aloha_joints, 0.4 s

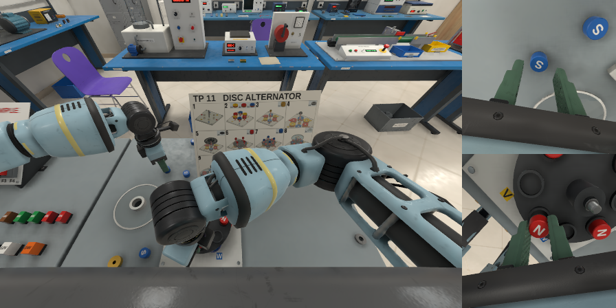R joints 102 -2 -92 114 76 -94 48, 273 81 72, 0 0 -100, 92 -38 0, 23. L joints 111 44 -99 94 86 -78 -10, 533 250 48, 0 0 -100, -87 -50 0, 39. Torso joints 415. Base. Head 0 50. Camera 186 0 518, 64 0 -77, 0 -100 0
[1.939, 0.768, -1.729, 1.638, 1.497, -1.364, -0.170, 0.36, 1.772, -0.042, -1.611, 1.986, 1.332, -1.643, 0.846, 0.21, 0.415, 0.000, 0.000, 0.000, 0.000, 0.871]

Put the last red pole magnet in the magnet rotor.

[1.899, 0.756, -1.737, 1.618, 1.467, -1.329, -0.169, 0.36, 1.757, -0.038, -1.631, 1.982, 1.310, -1.630, 0.841, 0.13, 0.415, 0.000, 0.000, 0.000, -0.001, 0.871]
